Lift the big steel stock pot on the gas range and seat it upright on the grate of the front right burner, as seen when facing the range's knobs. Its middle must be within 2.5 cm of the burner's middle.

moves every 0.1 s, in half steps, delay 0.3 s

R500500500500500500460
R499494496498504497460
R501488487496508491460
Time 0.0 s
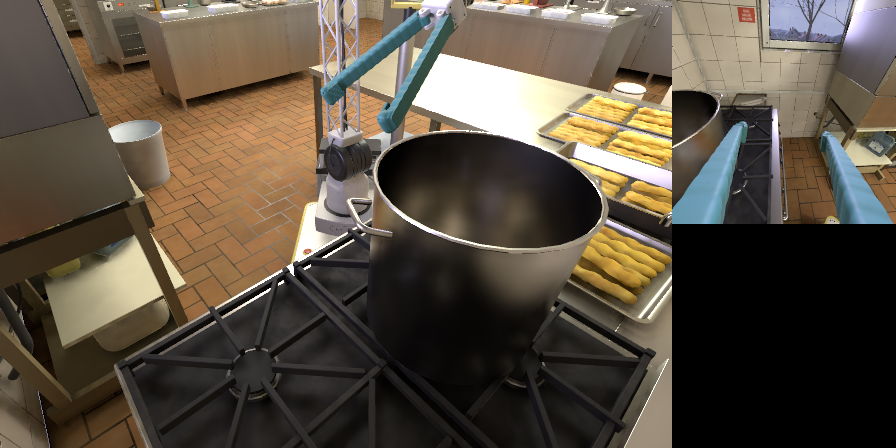C539 R504577439433557453446505584190e496504589

R501480476494514484500
R501474468493520478500
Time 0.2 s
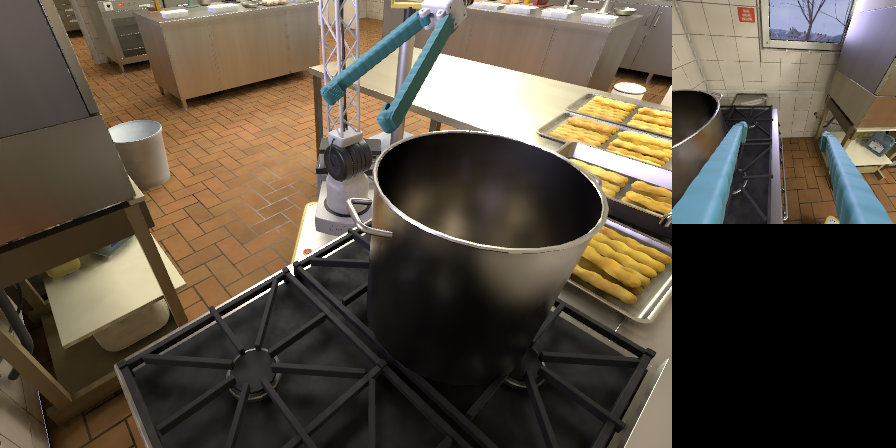C539 R503577439432557453446505584190e496504588

R502470463489524476500
R504468459488524474460
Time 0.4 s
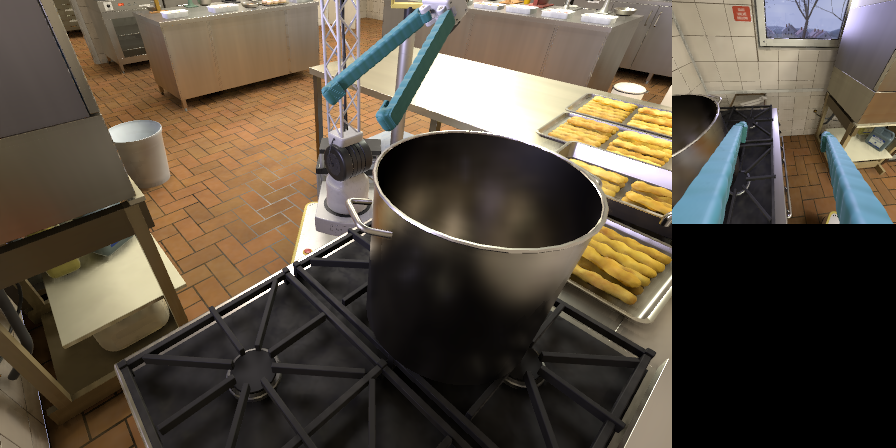C539 R504576437433560455450508586190e497503588

R506468458488524474460
R504470456488526474460
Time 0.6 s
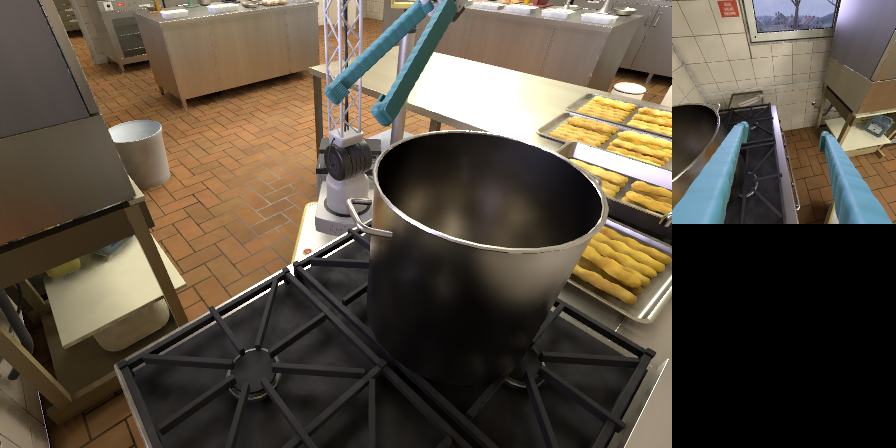C539 R504573433436565459458515590181e499503585

R502470456486526476460
R502472453485526474460
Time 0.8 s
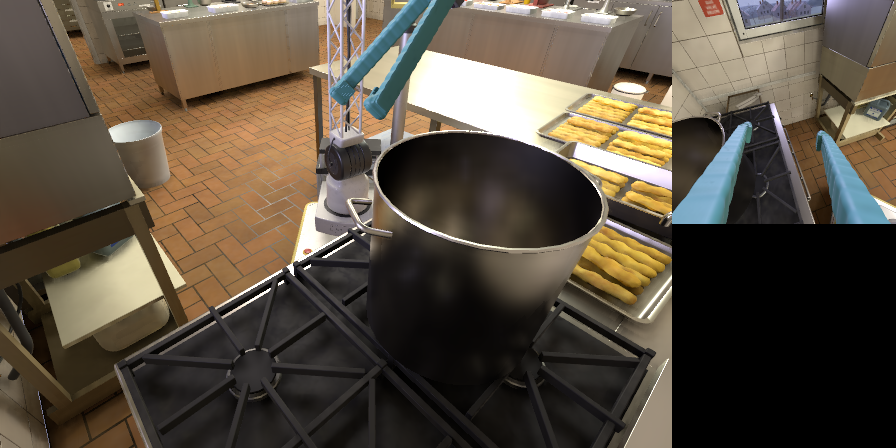C539 R504570430438569462466520592168e503503581

R502472453487526473460
R504476452488526474460
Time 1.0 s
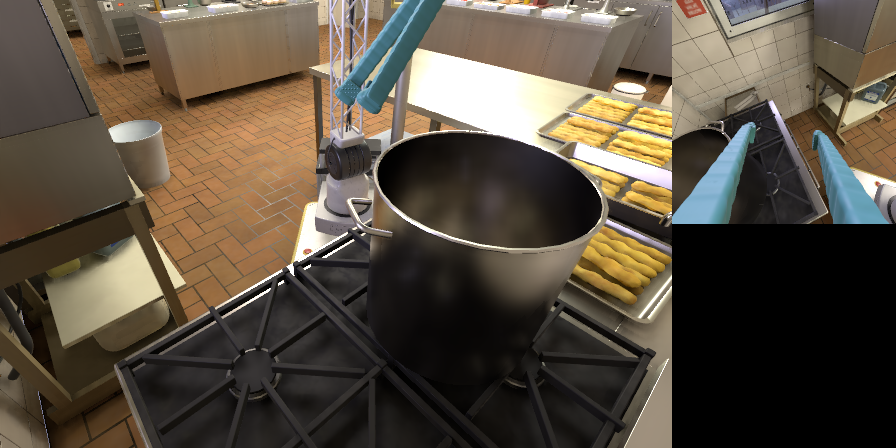C539 R505566425443575466480528594145e506503576

R504476452488526474460
R504478452486524476460
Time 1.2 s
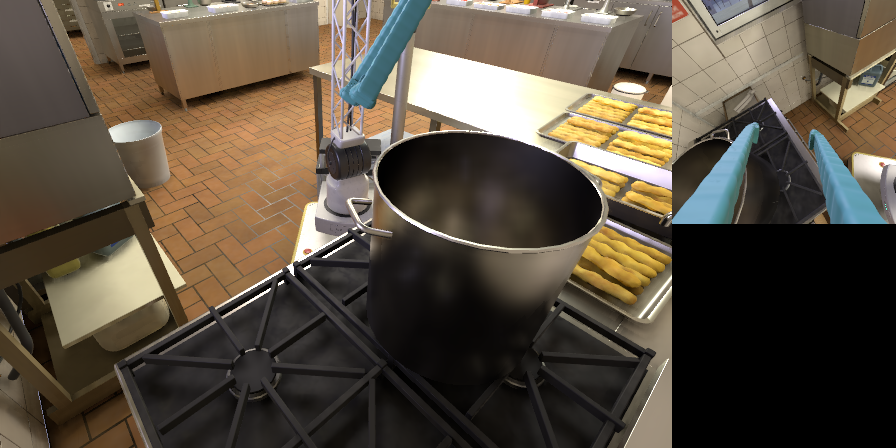C539 R505563420448579468493534594127e508503571

R503480450487524473460
R504484449487526473460
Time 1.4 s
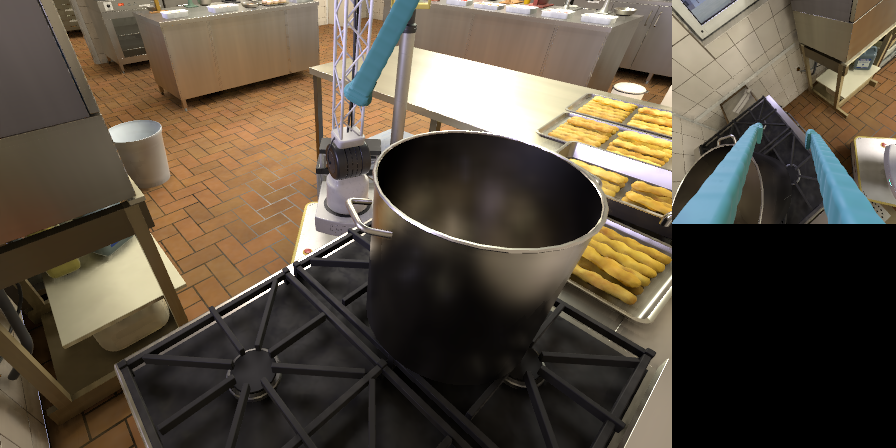C539 R505561416452582469502536593114e510503565

R503486447487526473460
R505488446488526474460
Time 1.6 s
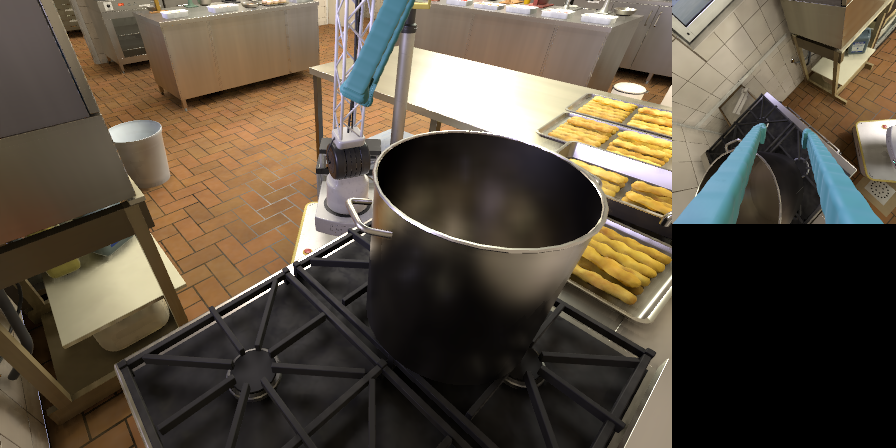C539 R506558410459586470517539590091e511504560

R503488447488526474460
R504494445487526473466
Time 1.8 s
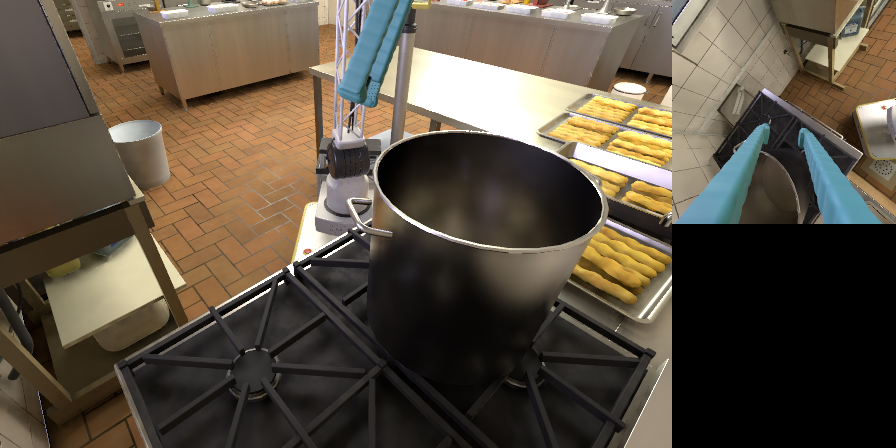C539 R506557404465589471530540586073e512504554

R503494447487526473500
R504496445488526472500
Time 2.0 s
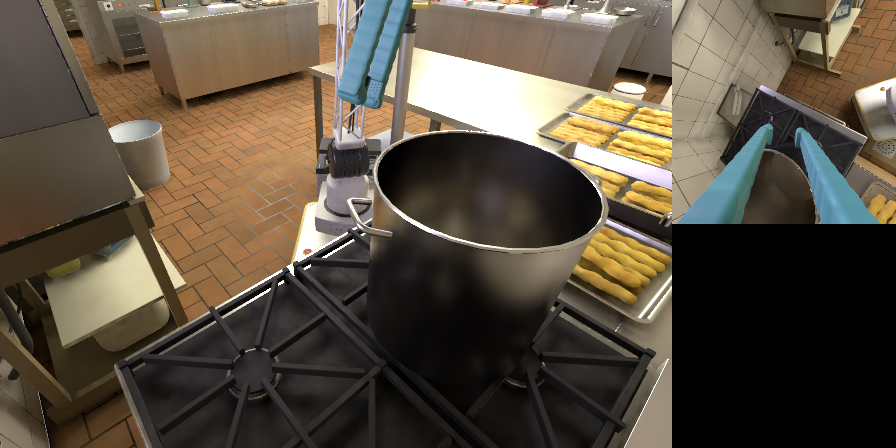C539 R506556400470591470539540583060e512505549

R504500445488526472500
R502502446486526471500
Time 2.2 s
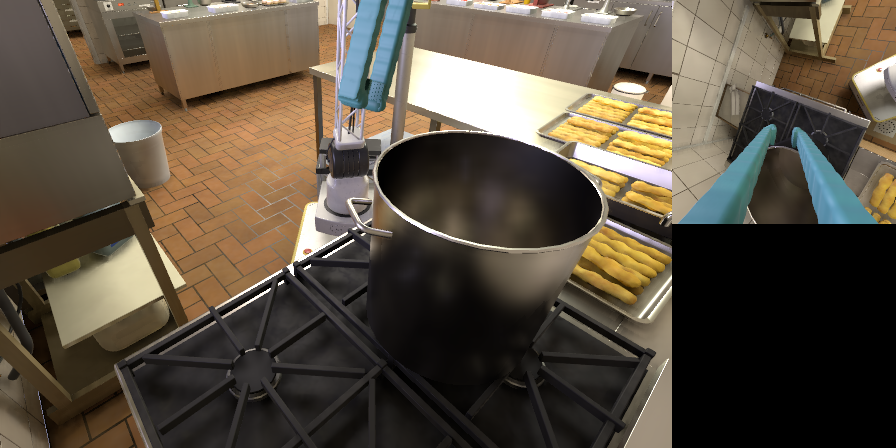C539 R507555393478592469554538575037e511506544

R505506446486526471500
R505508446487526473500
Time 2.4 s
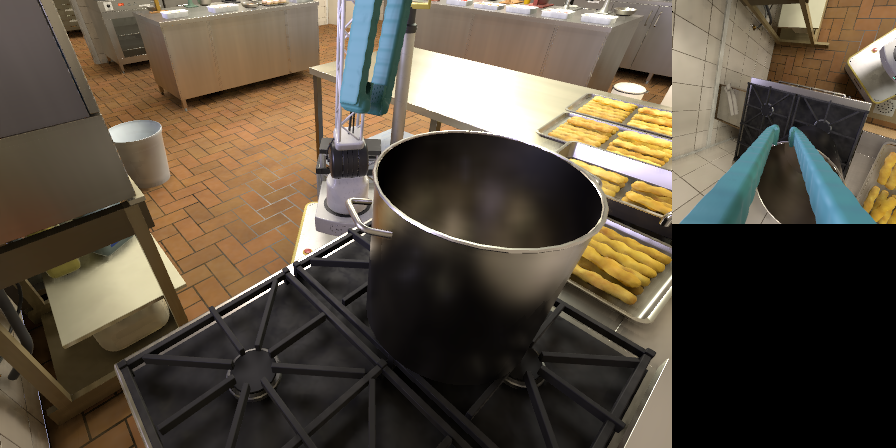C539 R508555387484593468565534568026e510506540

R505510446488526472500
R503512447487524470500
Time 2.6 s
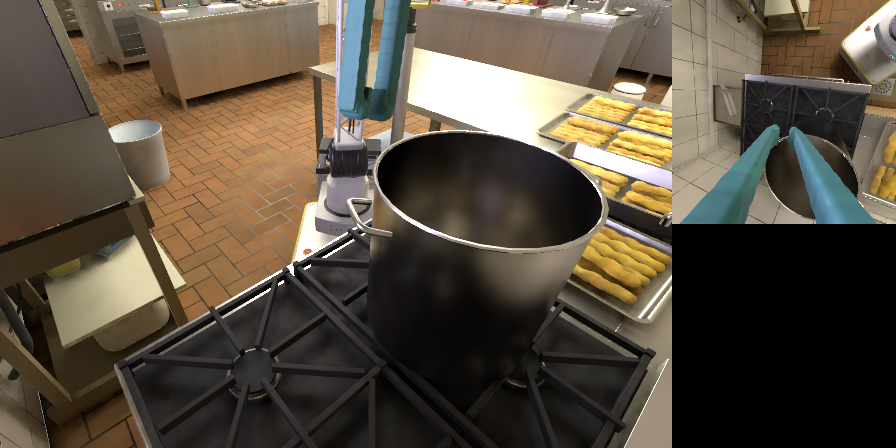C539 R508555382491593465574530560026e509507537

R500514450487524473500
R503514455488522474500
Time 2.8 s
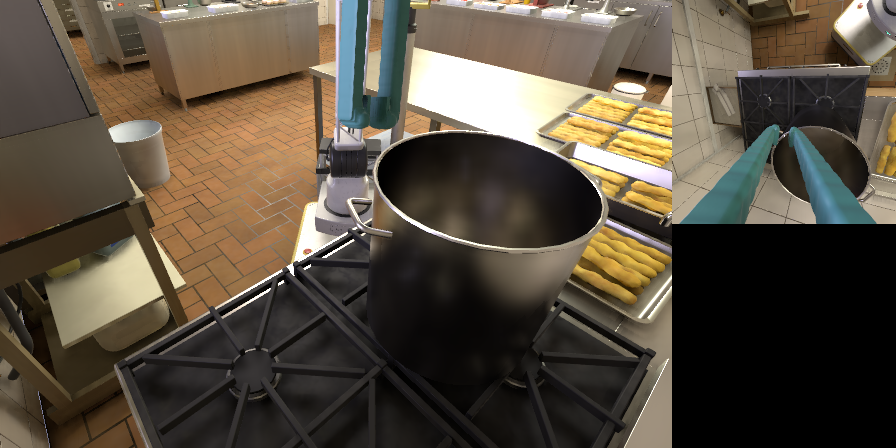C539 R508556377495593463580526553026e508507535

R504512463490520478500
R502512470491516482500
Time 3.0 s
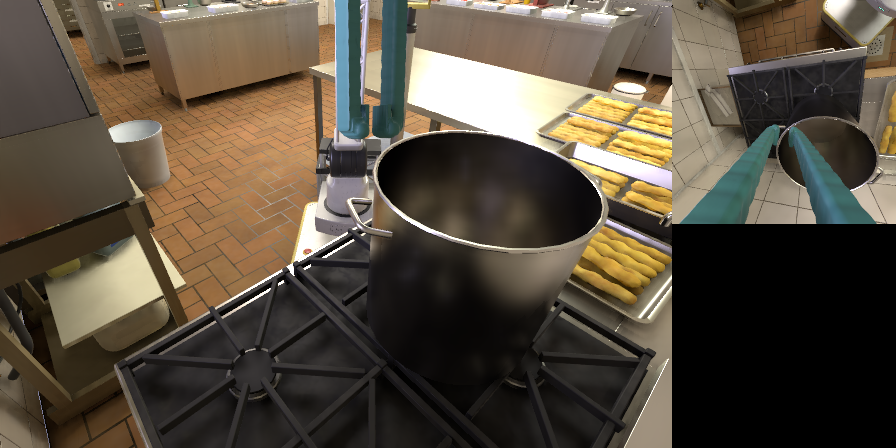C539 R509557372501592460587519545026e506508534

R501506483492510488500
R500502493
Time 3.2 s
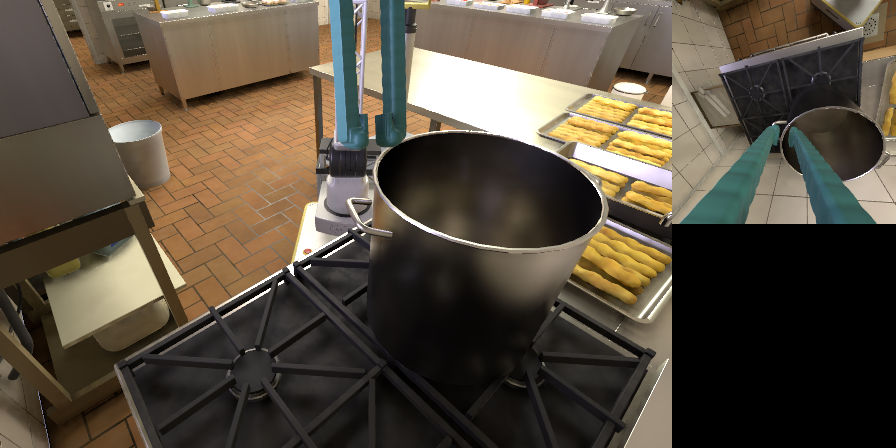C539 R509559366507589455593510535026e505508534

hold
hold
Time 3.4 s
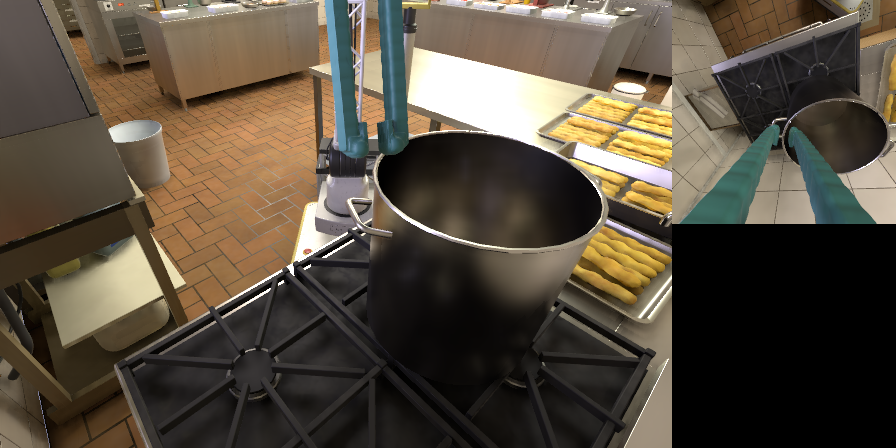C539 R509560363509588453595506530026e504507535

R500500500
R501504497
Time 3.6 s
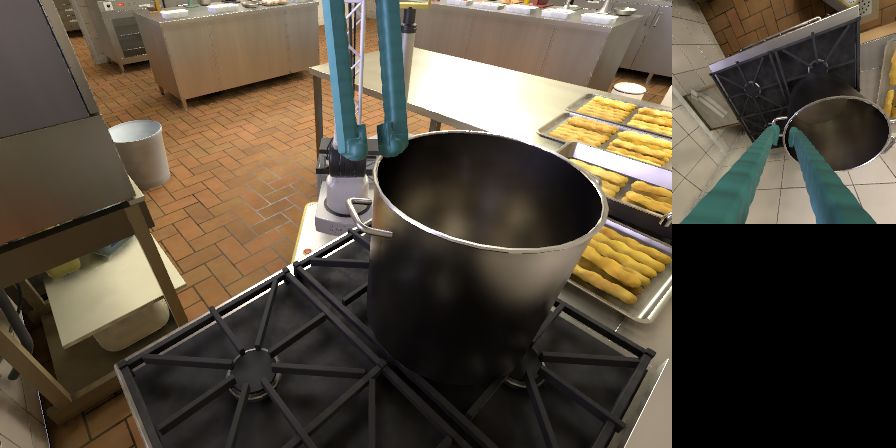C539 R509560363510587452596505529026e504507536

R508518487506502501500
R514532478509504503500
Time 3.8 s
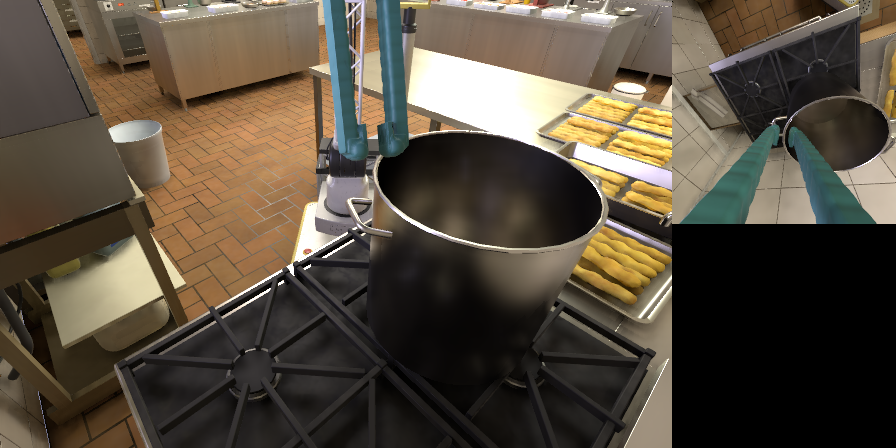C539 R509560363510587451596505529026e504507536

R516542473512504504500
R511538476512502504500
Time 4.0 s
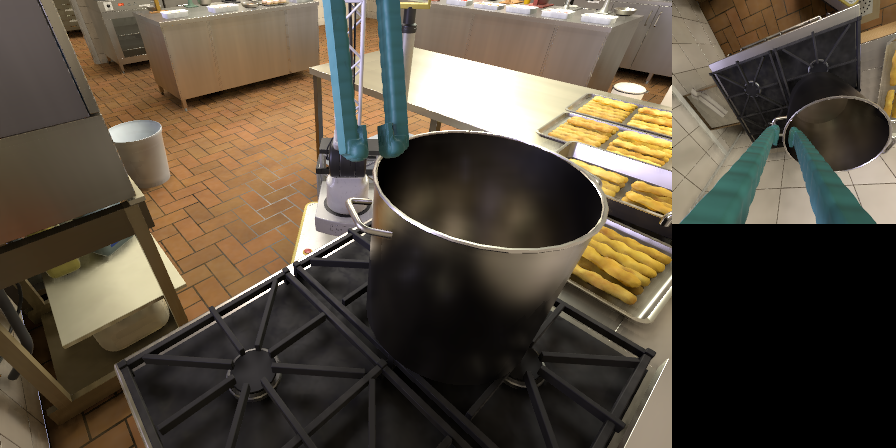C539 R509561362510587452596505529026e504507536

R508536480511500502500
R508534483509500503500
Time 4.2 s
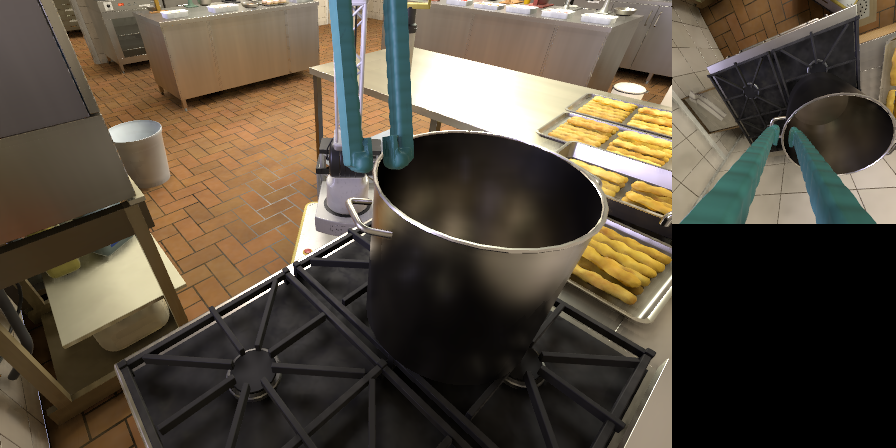C539 R511565359508589455596505528026e505508531

R508528487508500502500
R512530489508500502500
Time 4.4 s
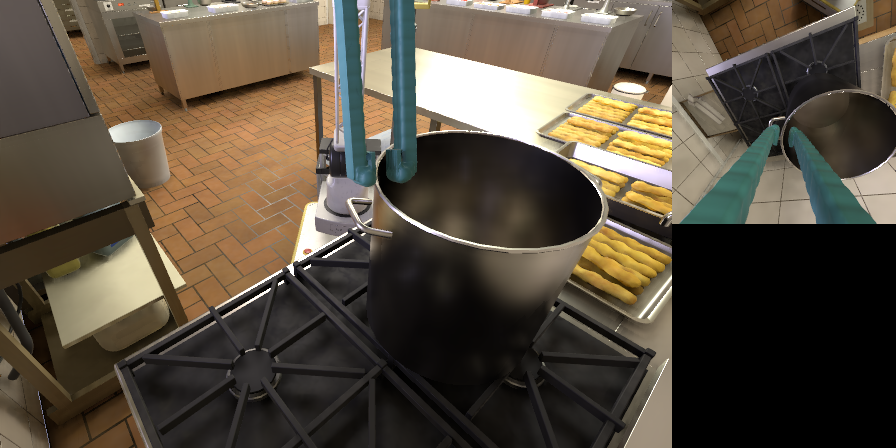C539 R512569357507591459596505527026e505510525

R511530491508500502500
R509534489508500502500
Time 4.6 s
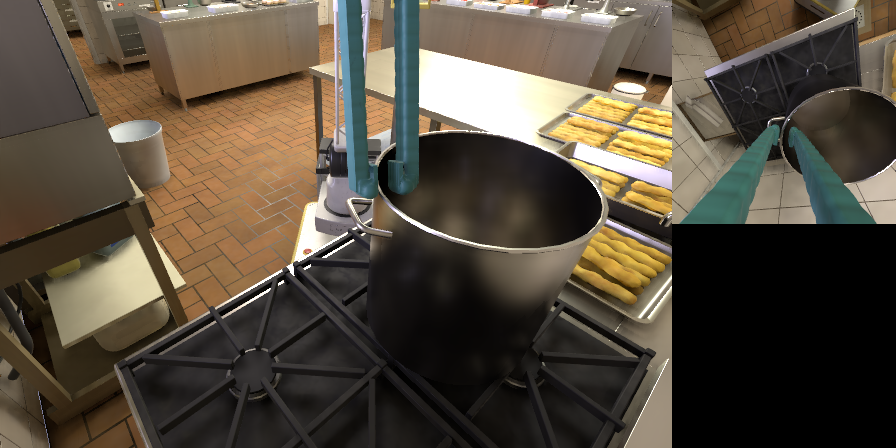C539 R513572356506592462596505527026e506512520

R506542487509502503500
R503556483515502504500
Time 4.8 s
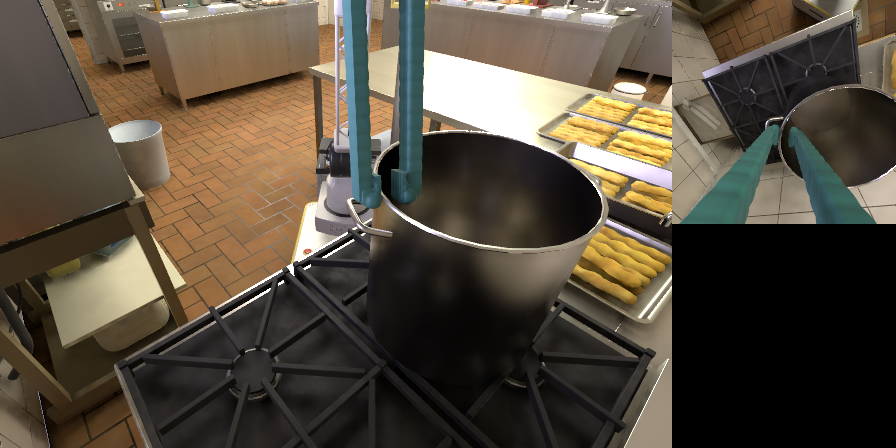C539 R514575355505593465596505527026e507513516

R502576484522502507500
R500598486526500507500
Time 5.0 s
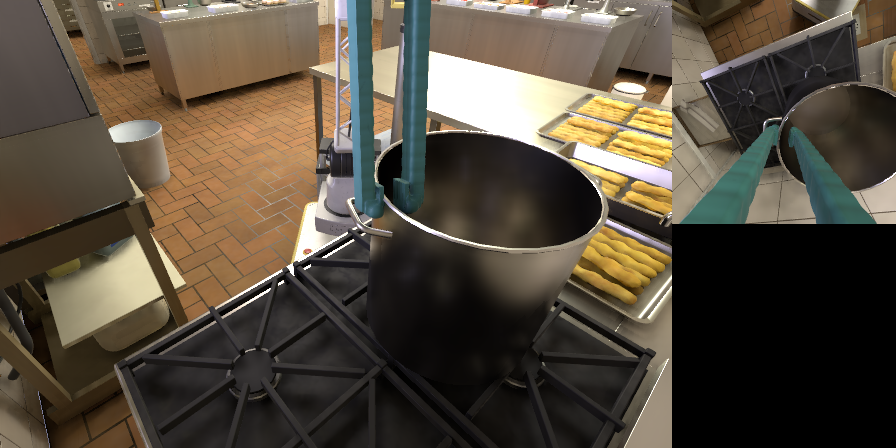C539 R515578353504594467596505527026e507514512

R499608496529500507500
R497612502526502507500
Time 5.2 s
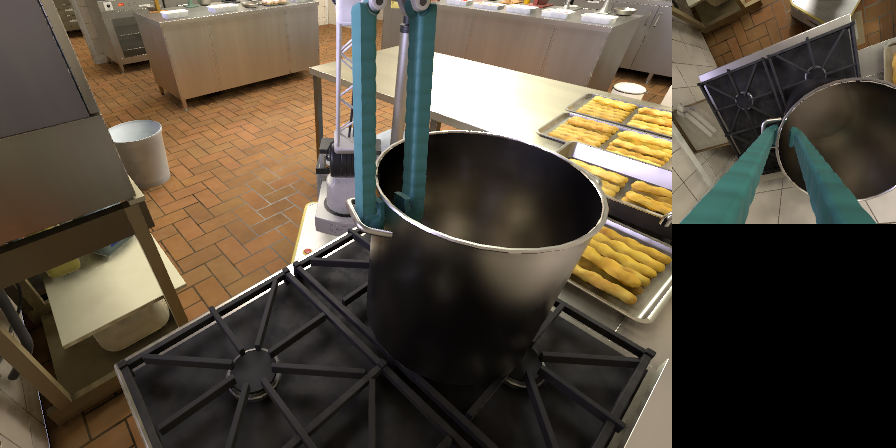C539 R515584352502596473596505527026e508517506

R500610507521502506500
R497598509515500504493
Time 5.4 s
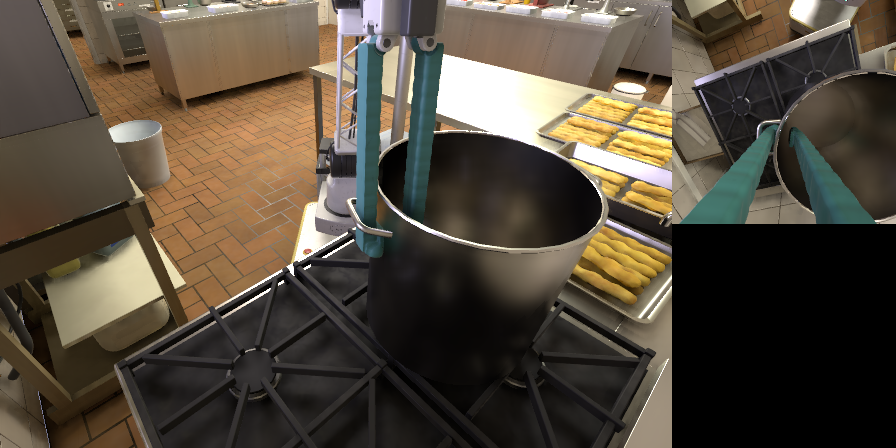C539 R515592351500598480596505527026e509521497

R488582508513500501500
R483560507511500498500
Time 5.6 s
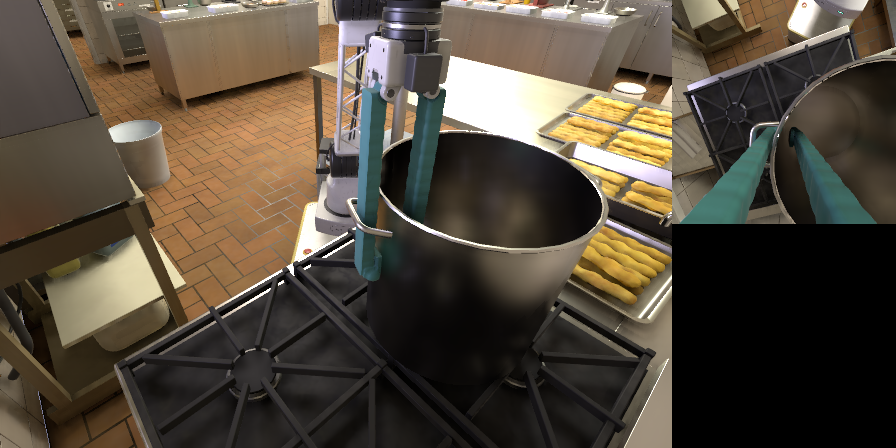C539 R515604351498599489596505527026e511526488

R488532503
hold
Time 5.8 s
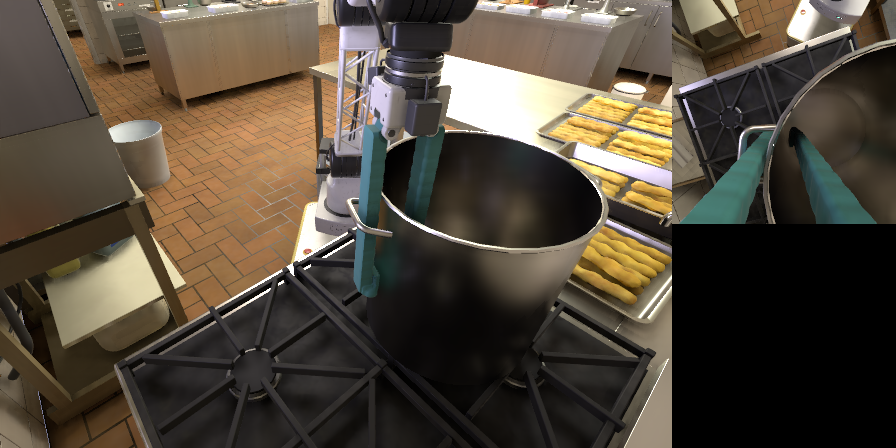C539 R515617352496600496596505528026e511528484

R500502500501500497481
hold
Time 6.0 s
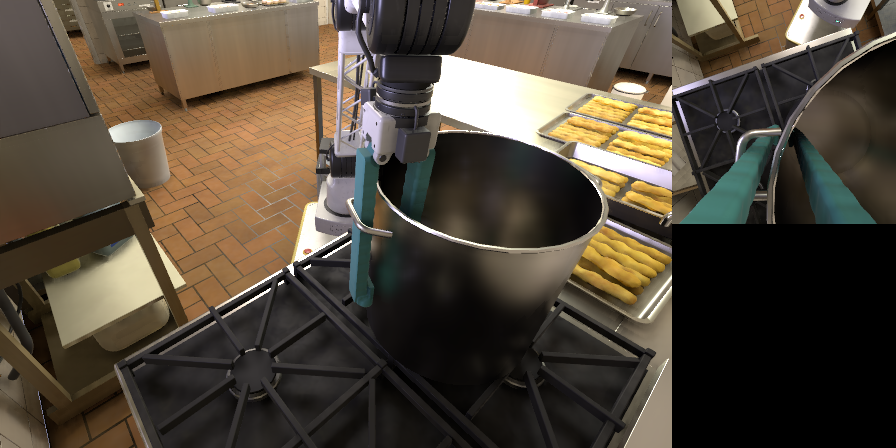C539 R513622352497600499596503527024e510530481

hold
hold
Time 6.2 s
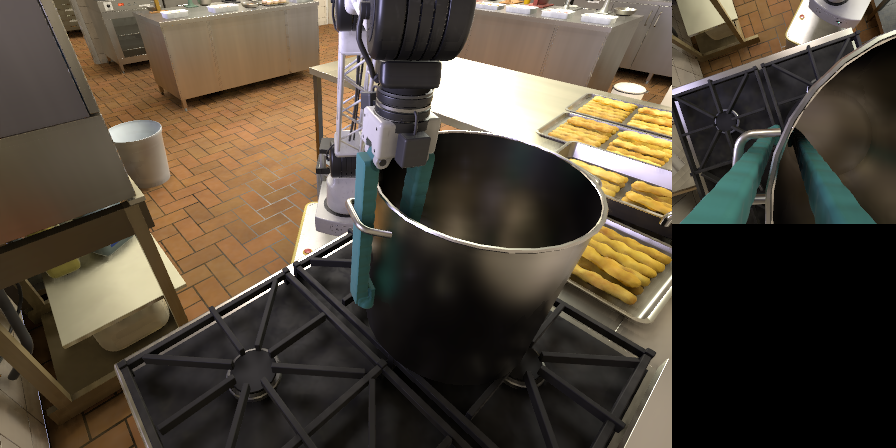C539 R513623353497600500596503528017e510530481

hold
hold
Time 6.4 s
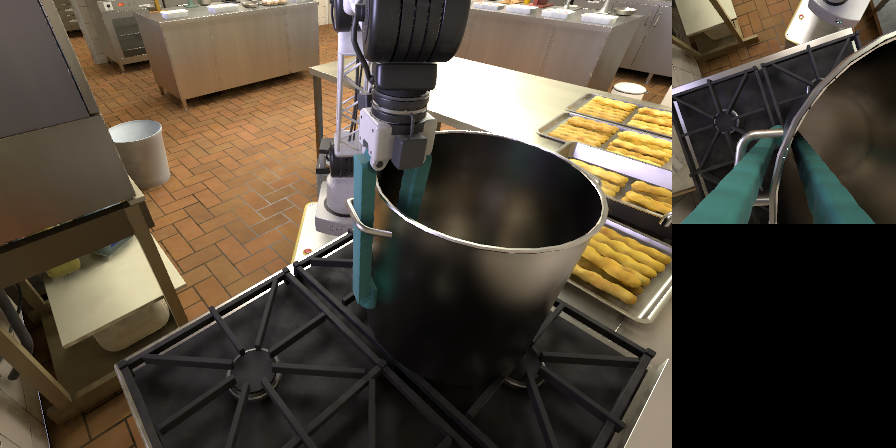C539 R513623352498600500596502527006e510530481

hold
hold
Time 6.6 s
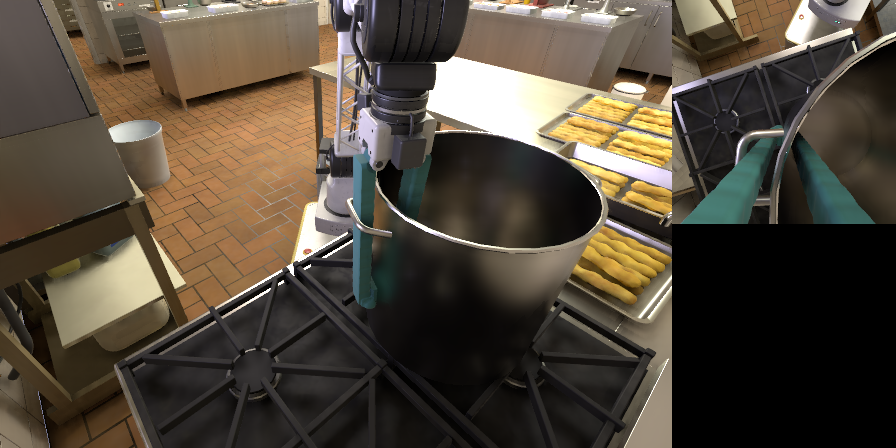C539 R513623352498600500596502528006e510530481

hold
hold
R501496502
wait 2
R501492502501502497500
R501488502502502492500
R501480502504502488500
R504472502505502482500
R504462502504502478500
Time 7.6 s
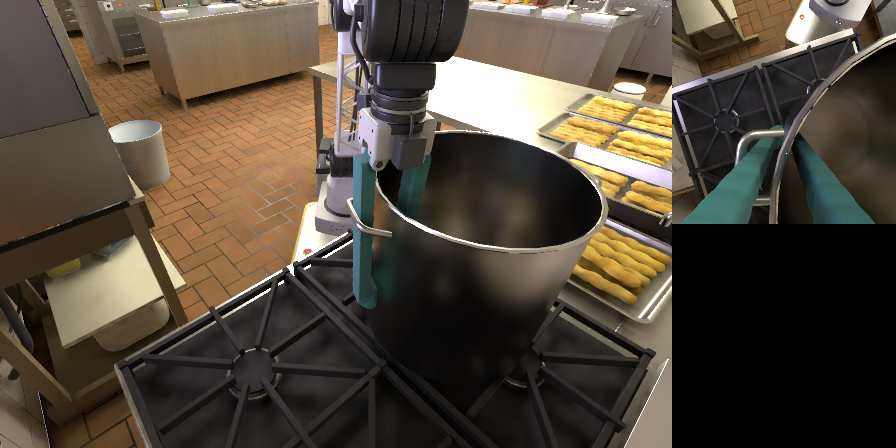C539 R513623352498600500596502528005e510530481

R504452502506502472500
R503450505509502467500
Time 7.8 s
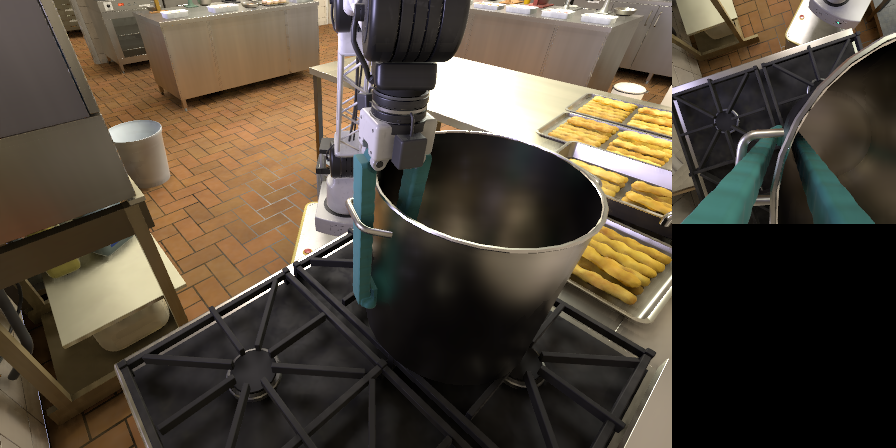C539 R513623352497600500596502528005e510530481

R503450508512502461500
R499438506
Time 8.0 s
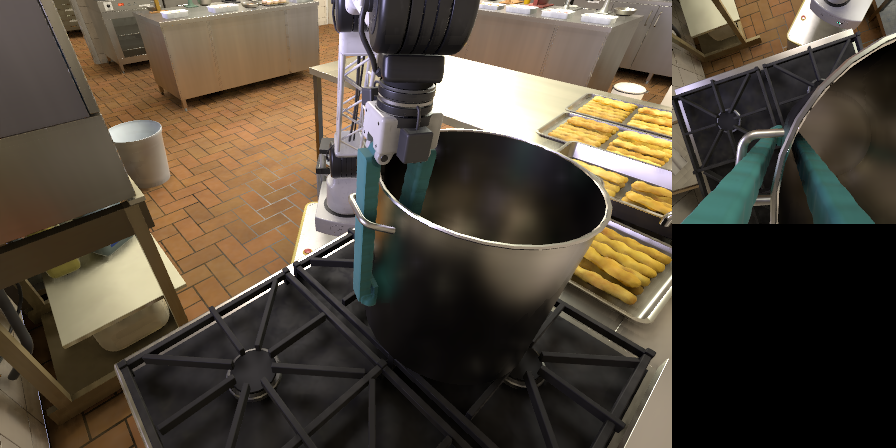C539 R513621352495600499596506528005e511530481

R494442502508502468500
hold
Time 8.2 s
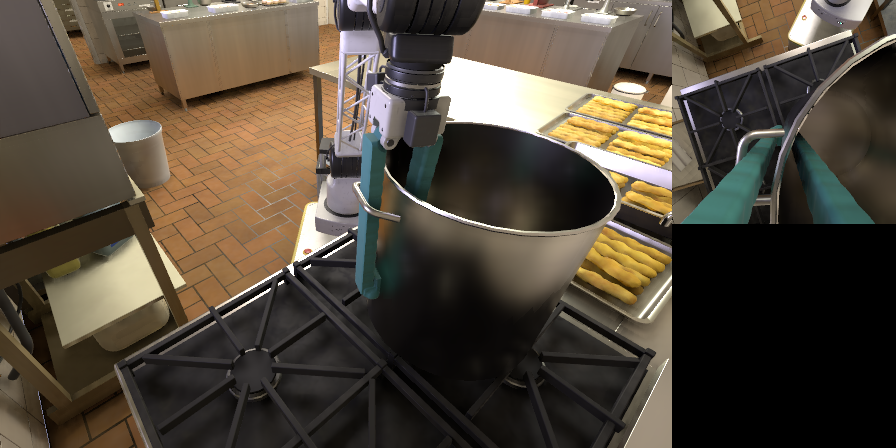C539 R514616352496600499596504528005e511530481

R502484506
hold
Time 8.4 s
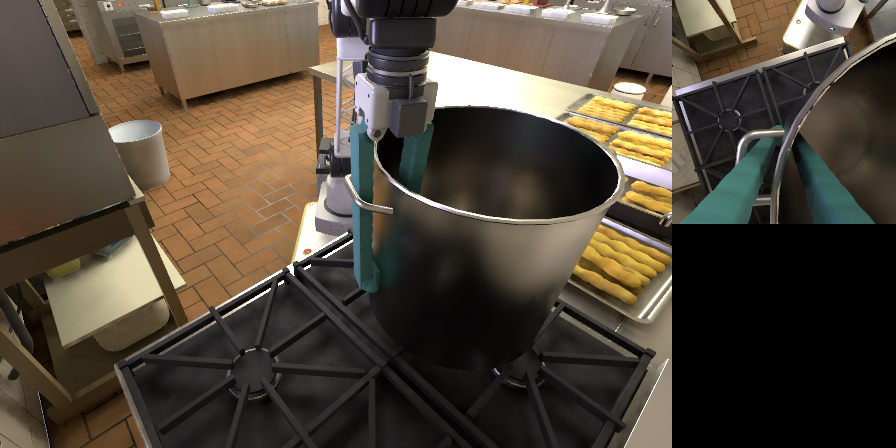C539 R513611352500600501596500528005e509532477

hold
hold
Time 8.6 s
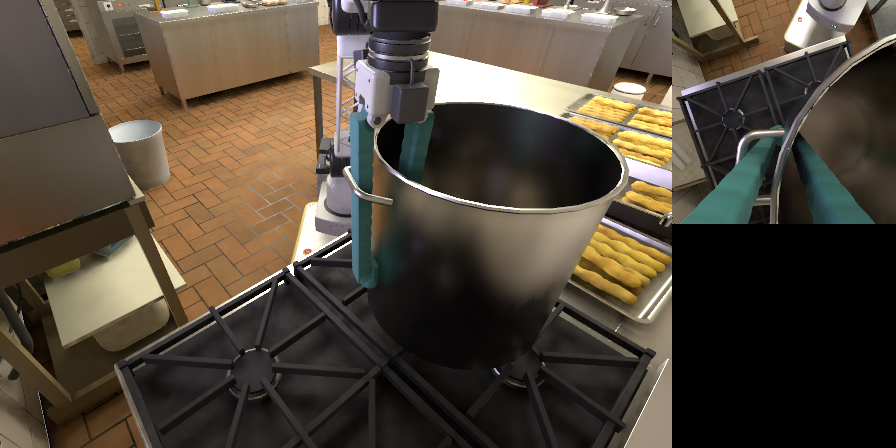C539 R512610352498600498596503527005e509532479

R483490499511506469500
R468482502507512474500
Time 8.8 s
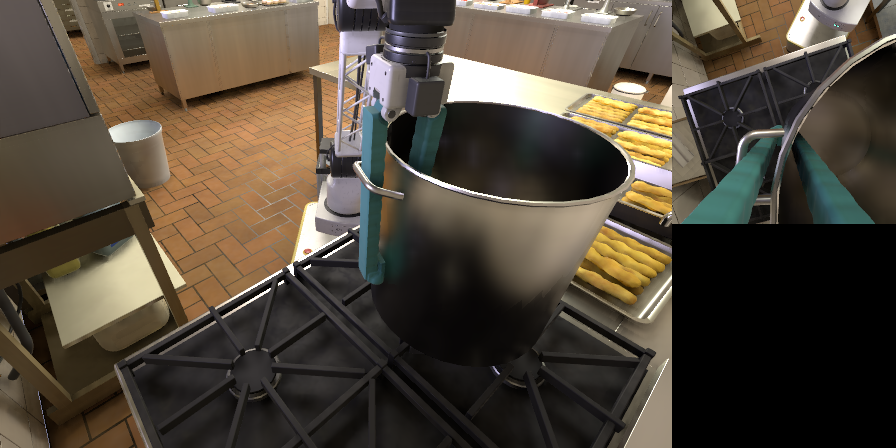C539 R514608353497600499596503529005e511530481

R457480504509512470500
R443482504512512463500
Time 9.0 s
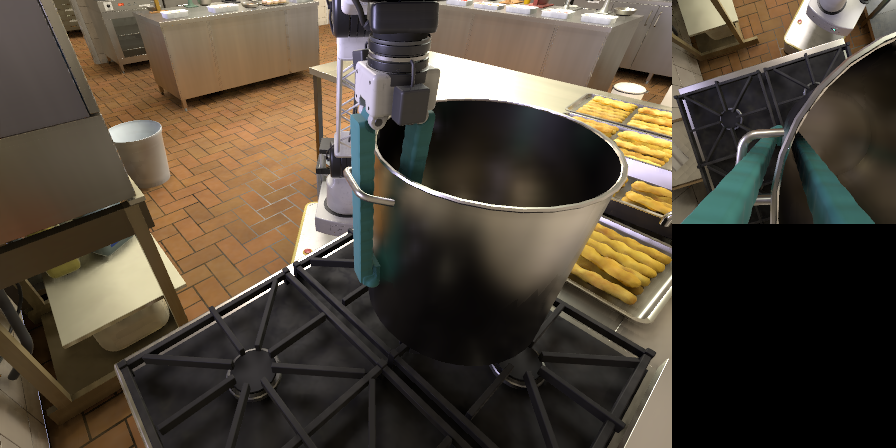C539 R512610352500600500596500529005e509532478

R421484500513516465500
R410488495508520468500
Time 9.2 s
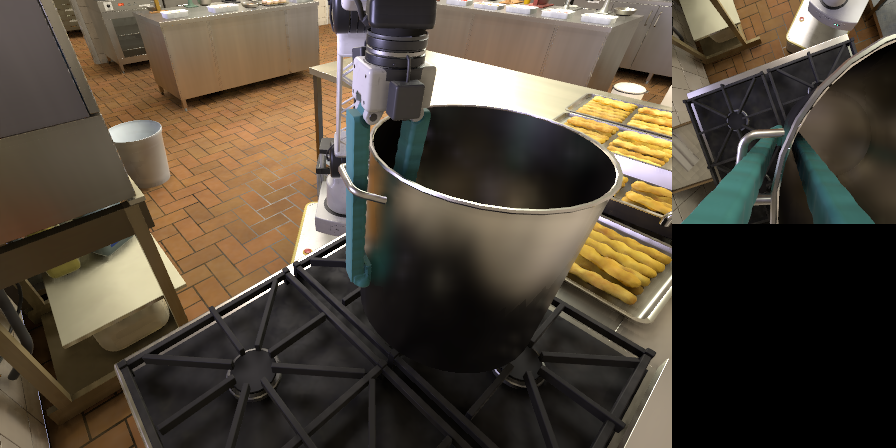C539 R510609351496600498597504526005e509531480

R397484497503524476500
R396480502505524475500
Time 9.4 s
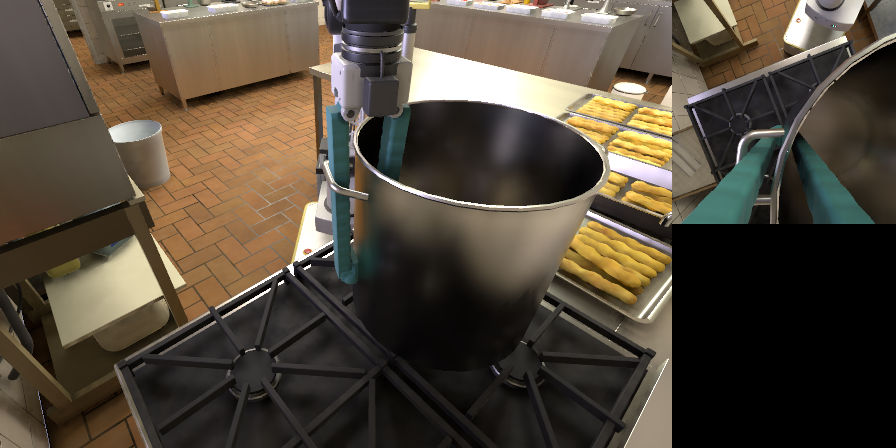C539 R503608352501600500598499522005e506531479

R396482502507522467500
R385490497507522464500
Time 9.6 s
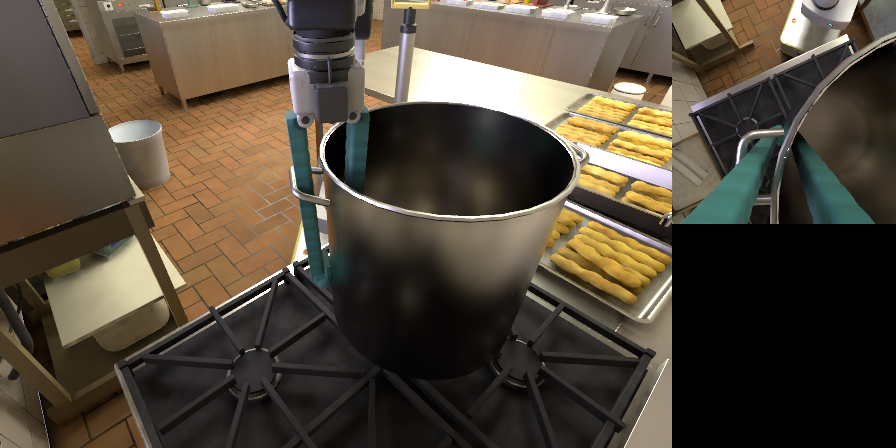C539 R492609350500600499599500514005e500533476

R380490493501524473500
R384484496497526478500
